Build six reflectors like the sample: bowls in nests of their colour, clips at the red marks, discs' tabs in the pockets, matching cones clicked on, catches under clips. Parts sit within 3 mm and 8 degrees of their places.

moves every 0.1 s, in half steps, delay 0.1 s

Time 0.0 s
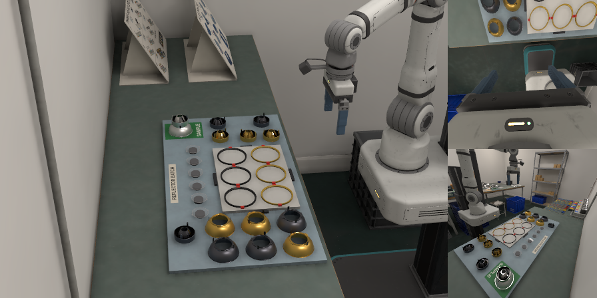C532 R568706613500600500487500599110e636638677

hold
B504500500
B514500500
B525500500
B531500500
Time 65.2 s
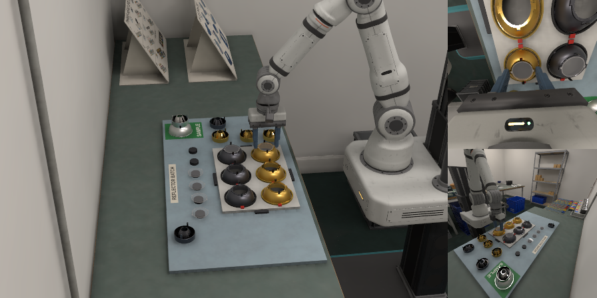C532 R530772686500600500401500489058e591644680

hold
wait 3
R490482496500494500506
R477466490500486500500
R445464477500476500500
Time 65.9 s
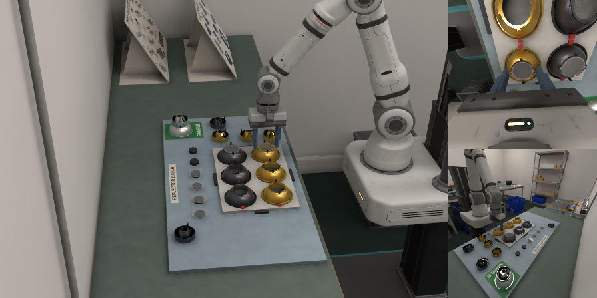C532 R530771685500600500401500488058e592644680

R419474466500470500500
R400488456500466500500
R398498455500464500500
R399508455498464501500
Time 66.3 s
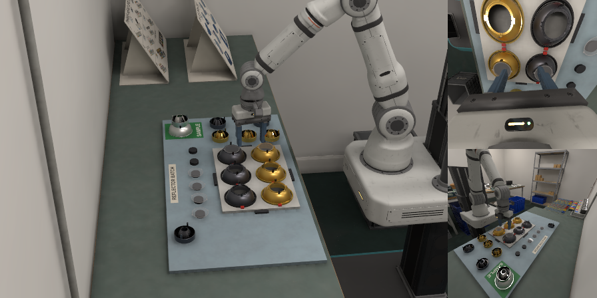C532 R515765679501600500405501468064e586646677

R398516455498464501500
R399520455499466503500
R400524456501466502500
R408528460500468500500
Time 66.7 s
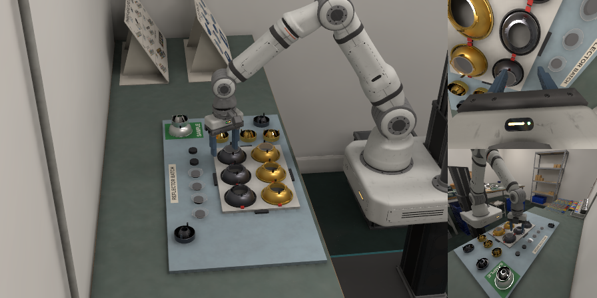C532 R492768668500600500418500443064e566658672

R416530463498470501500
R437528474499476503500
R461522484499484503500
R481516490501492502500
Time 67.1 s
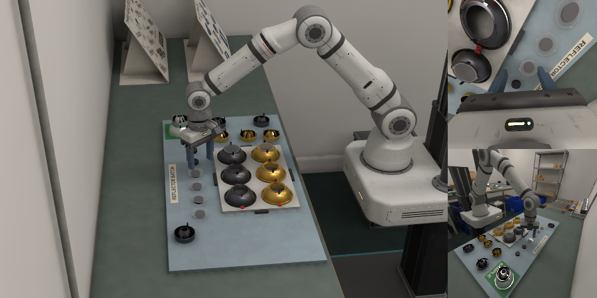C532 R478774662501600500429500429064e556666670

R491512495500496500500
hold
hold
hold
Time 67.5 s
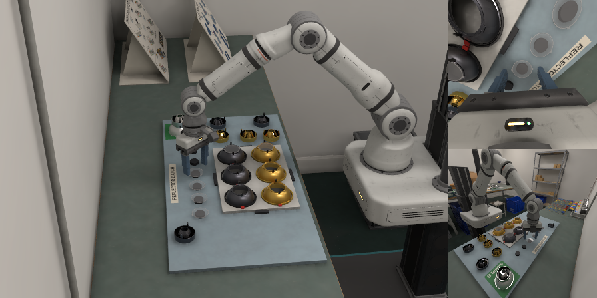C532 R475776661500600500432500426064e553668669

hold
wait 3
R501508502
R499516503500502500500
R499520503
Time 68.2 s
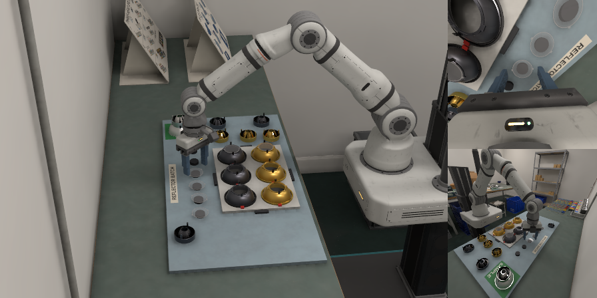C532 R475778661500600500432500427064e553669669

R500518500
R502510499
R500504500
R500500500
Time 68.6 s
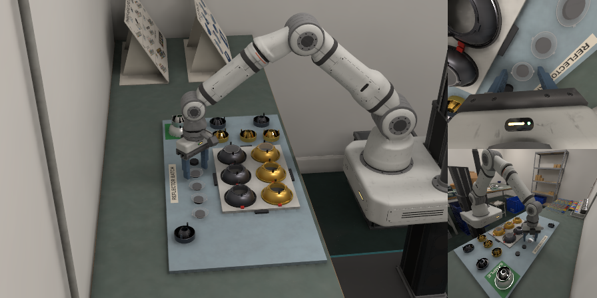C532 R475780661500600500432500427064e552670669

R500500500500500500485
hold
hold
hold
hold
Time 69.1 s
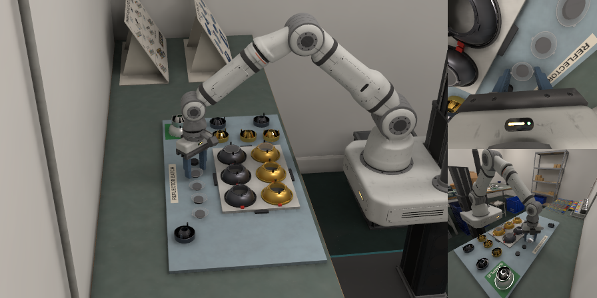C532 R475780661500600500432500427052e552670669

hold
R500500500500500500497
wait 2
R506480500500510500500
R512458497500518500500
R528434495501528502500
R546428492500534500500
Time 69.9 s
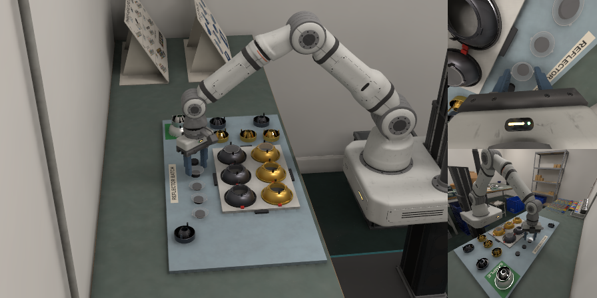C532 R477775661500600500426500433051e556666669

R563430490500538500500
R573440488500538500500
R583458486500538500500
R587478486500538500500
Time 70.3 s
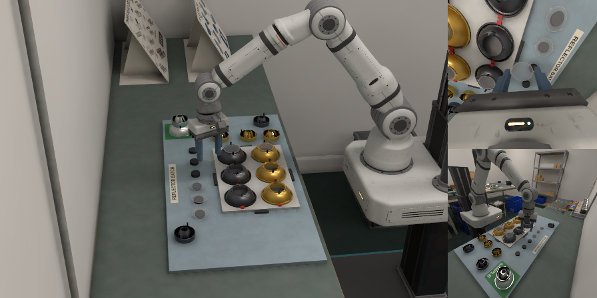C532 R490762659500600500411500455051e571654669

R582512488499538498500
R565540491499536498500
R540552492499530498500
R520546496500522500500
